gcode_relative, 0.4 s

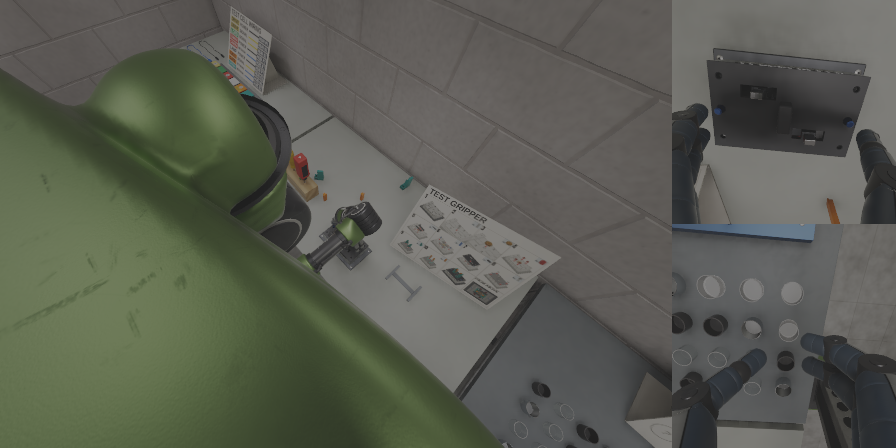R 250 -690 179, 0 0 -100, -99 -17 0, 30, tips 0 -24 146, 12 23 146, -12 23 146. L 322 271 101, 0 -2 -100, -1 100 -2, 126, tips 0 75 146, 12 -73 147, -12 -74 147. Base. Camera 72 44 889, 29 33 -90, 75 -66 0

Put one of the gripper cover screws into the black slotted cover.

T1 G91 G1 X0.0 Y0.0 Z0.0 A0.0 B0.0 C0.0 S30.5
T2 G91 G1 X18.0 Y42.9 Z20.9 A1.9 B0.0 C7.6 S96.8
T2 M100 (thumb) 0.0 -14.7 -0.5
T2 M100 (index) 0.0 15.4 -0.6
T2 M100 (middle) 0.0 15.2 -0.5
